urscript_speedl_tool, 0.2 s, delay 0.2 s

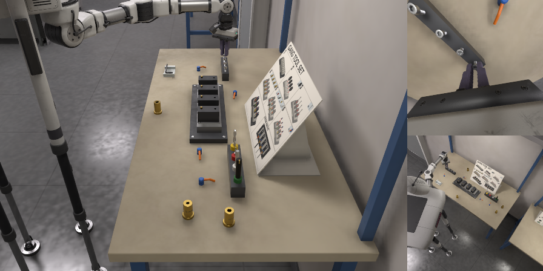R 95 683 1646, 0 100 1, -87 0 50, 11. Base. Camera 1610, 0 57 82, 100 0 0

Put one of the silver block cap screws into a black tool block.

speedl(in_tool([-0.002, 0.000, -0.108, 0.00, 0.00, 0.00]), a=5)
rq_move(255)
set_base([0.000, 0.000, 0.00])
